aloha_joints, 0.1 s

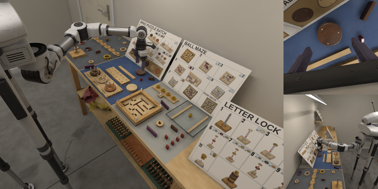R joints -39 99 92 81 81 90 155, 830 -13 73, -1 0 -100, -28 -96 0, 92. Torso joints 611. Base. Camera 181 -800 696, 49 57 -66, 78 -63 4
[-0.684, 1.727, 1.611, 1.408, 1.406, 1.567, 2.700, 0.84, 0.611, 0.000, 0.000, 0.000]

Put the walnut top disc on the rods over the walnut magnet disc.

[-0.693, 1.715, 1.619, 1.423, 1.420, 1.547, 2.695, 0.84, 0.611, 0.000, 0.000, 0.000]
